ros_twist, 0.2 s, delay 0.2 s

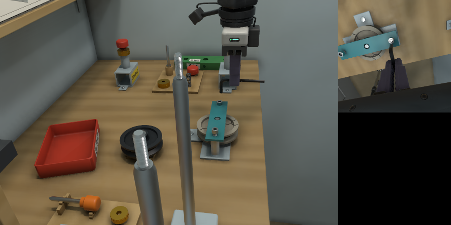R 727 51 117, 0 1 -100, 39 -92 -1, 5. Base. Camera 458 613 421, 54 -66 -52, -80 -59 -8

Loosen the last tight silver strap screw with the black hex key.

twist: {linear: {x: 0.010, y: 0.001, z: -0.034}, angular: {x: 0.07, y: 0.03, z: 0.07}}
gripper: {position: 0.000}
cmd_vel: {linear: {x: 0.000, y: 0.000}, angular: {z: 0.00}}
